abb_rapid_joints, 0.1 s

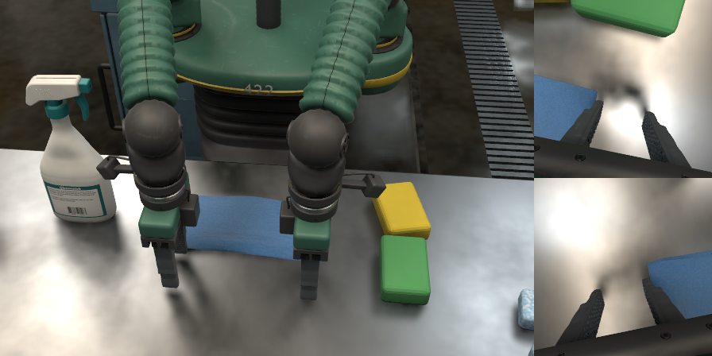R joints -11 46 2 78 -1 56 103, 573 -86 10, -1 0 -100, -100 0 1, 55. L joints 0 45 14 81 -12 55 -73, 573 120 9, 0 0 -100, 100 1 0, 56. Torso joints 614. Base. Camera 1203 131 786, -73 -9 -68, -11 99 -1
T_ROB_R: MoveAbsJ [-11.3,45.5,1.6,78.3,-1.5,56.4,103.1], vmax, fine, tool0;
T_ROB_R: g_MoveTo 54.7;
T_ROB_L: MoveAbsJ [0.2,45.0,13.7,80.9,-11.7,55.4,-73.3], vmax, fine, tool0;
T_ROB_L: g_MoveTo 55.6;
Set_torso [614.2];
Set_base [0.0,0.0,0.0];

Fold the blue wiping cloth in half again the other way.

T_ROB_R: MoveAbsJ [-11.3,44.6,1.5,75.5,-1.4,59.8,102.8], vmax, fine, tool0;
T_ROB_L: MoveAbsJ [0.3,44.2,14.0,77.9,-11.4,59.0,-73.9], vmax, fine, tool0;
